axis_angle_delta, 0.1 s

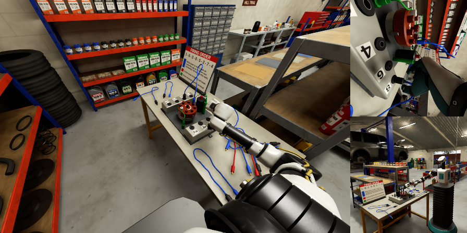R 458 -574 137, 13 -72 -68, 98 17 1, 21, tips 15 22 125, 15 72 126, 6 43 73, -10 41 64, -22 40 57. Base. Head -30 42. Camera 76 -48 651, 62 -37 -69, -50 -87 1

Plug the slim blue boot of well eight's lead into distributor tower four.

position: -0.4 2.2 3.1; rotation: 0.60 0.77 -0.22 0.2; gripper: 2.1; thumb: 0.0 0.0 0.0; index: 0.0 0.0 0.0; middle: 0.0 0.0 0.1; ring: 0.0 -0.1 0.2; little: 0.0 0.0 0.1
